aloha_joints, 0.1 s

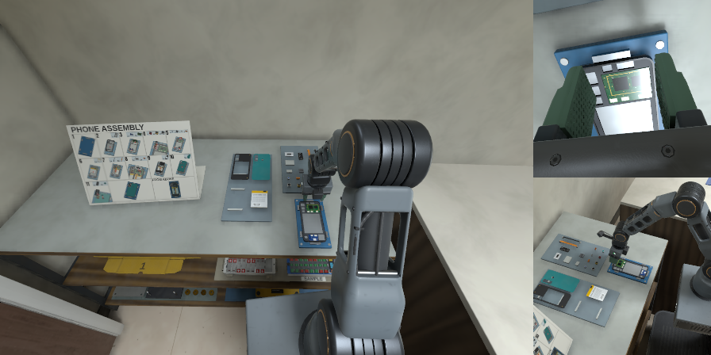R joints 8 28 115 -5 28 3, 500 -66 59, 17 -6 -98, -12 -99 4, 51. Torso joints 513. Base. Head -6 47. Camera 18 158 691, 68 -7 -73, -11 -99 0
[0.132, 0.483, 2.000, -0.089, 0.481, 0.055, 0.54, 0.513, 0.000, 0.000, 0.000, -0.106, 0.819]

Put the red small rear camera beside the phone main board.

[0.137, 0.559, 1.836, -0.044, 0.558, 0.012, 0.20, 0.513, 0.000, 0.000, 0.000, -0.106, 0.819]
